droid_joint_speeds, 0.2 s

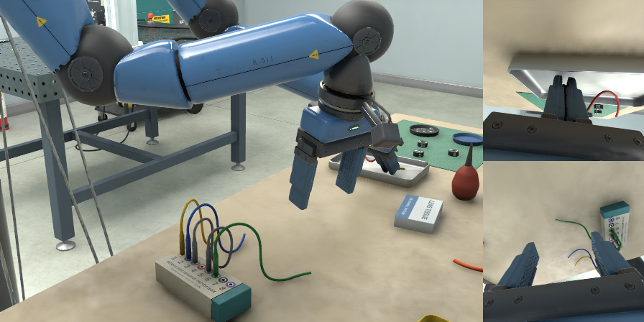R joints -12 29 75 10 -112 -125, 558 -73 171, -16 13 -98, -63 -77 0, 78. L joints 11 32 36 -37 -44 64, 656 426 27, 37 50 -79, -81 59 0, 7. Torso joints 831. Base. Camera 625 -789 482, -23 91 -36, 97 25 0

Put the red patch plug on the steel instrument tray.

[0.00, 0.00, 0.00, 0.00, 0.00, 0.00, 0.17, -0.01, -0.01, 0.02, -0.03, 0.01, 0.02, 0.77, 0.000, 0.000, 0.000, 0.00]
